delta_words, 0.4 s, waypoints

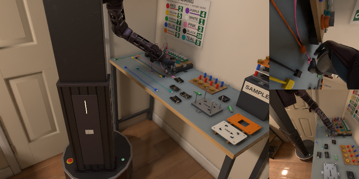R 256 627 1201, 25 76 -61, 93 0 38, 11, tips 14 23 90, 15 56 92, 6 37 63, -8 34 55, -18 33 50. Base. Camera 1446, 0 53 85, 100 -1 0

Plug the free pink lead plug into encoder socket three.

R right 1 down 13 near 4 tipaway 0 open 1t500500500i500501500m500500499r500500500l500500500 B500500500
